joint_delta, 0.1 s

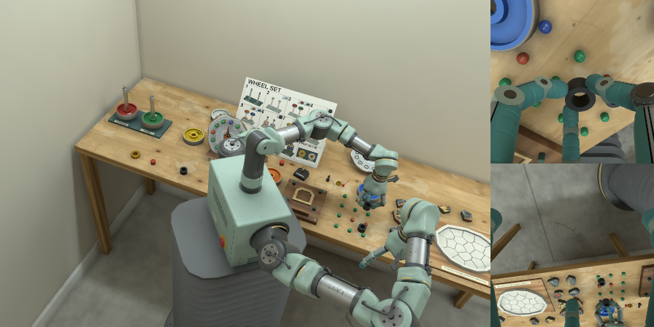R joints 136 63 -103 117 -108 134 86, 355 -327 313, 0 0 -100, -17 99 0, 142, tips 0 -82 147, 71 41 147, -71 41 147. L joints 95 14 -102 69 -111 97 -34, 591 69 73, 0 0 -100, 51 -86 0, 25, tips 0 24 146, 12 -7 142, -19 -13 146. Torso joints 363. Base. Camera -388 -838 1409, 30 65 -70, 94 -33 10

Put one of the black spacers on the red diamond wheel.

Rt500500500i500500500 L520524509524497526608485t500493497i500500500m505510497 B500500500
